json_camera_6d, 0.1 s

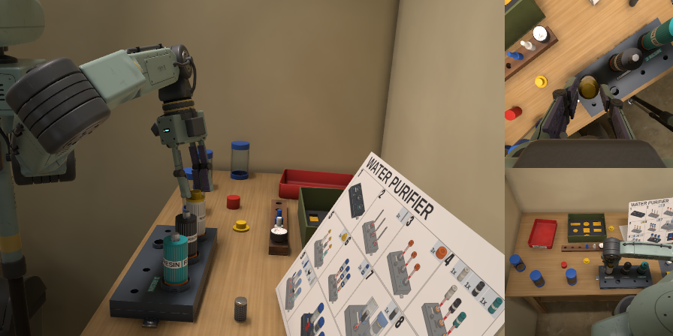R -118 37 947, 17 98 13, -62 21 -76, 38. Base. Camera 459, 4 -96 -29
{"arm": {"position": [-0.118, 0.037, 0.947], "rotation": [0.767, -0.052, -0.640, -0.618, 0.208, -0.758], "gripper": 0.038}, "base": [0.000, 0.000, 0.000]}

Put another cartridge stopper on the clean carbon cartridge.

{"arm": {"position": [-0.116, 0.018, 0.944], "rotation": [0.769, -0.045, -0.638, -0.618, 0.204, -0.759], "gripper": 0.038}, "base": [0.000, 0.000, 0.000]}
